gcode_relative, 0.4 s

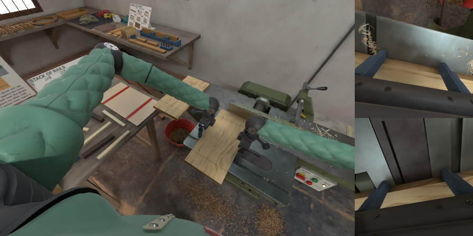R 621 -211 851, -1 -1 -100, -94 34 1, 110. L 699 5 851, 0 0 -100, 94 -34 0, 110. Base. Head 16 49. Camera 137 18 1582, 63 18 -76, 27 -96 0

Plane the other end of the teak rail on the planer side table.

T1 G91 G1 X11.7 Y31.6 Z-0.1
T2 G91 G1 X11.6 Y31.7 Z-0.1 A0.0 B0.0 C0.0 S110.0
M100 (base) 0.0 0.1 0.0
